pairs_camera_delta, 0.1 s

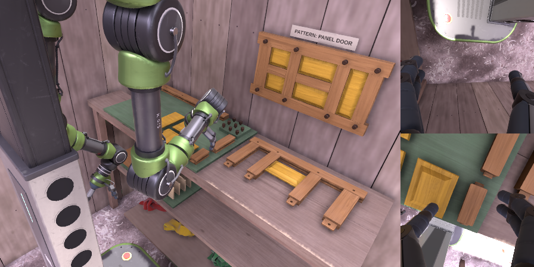R -7 38 1125, 7 68 73, 97 13 -22, 91, tips 0 -54 146, 12 53 147, -12 54 147. L -446 301 1255, -17 89 43, -67 22 -71, 126, tips 0 75 145, 12 -74 147, -12 -74 147. Base. Camera 1574, 5 -84 -54

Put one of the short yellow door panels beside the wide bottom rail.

R: position x=-40 y=-17 z=+23 rotation rx=-10.0 ry=+11.0 rz=+16.2 grip=+1 thumb thumb_x=+0 thumb_y=+1 thumb_z=+0 index index_x=+0 index_y=+0 index_z=+0 middle middle_x=+0 middle_y=+0 middle_z=+0 | L: position x=+0 y=+0 z=+0 | base forward=+0 left=+0 turn_left=+0.0
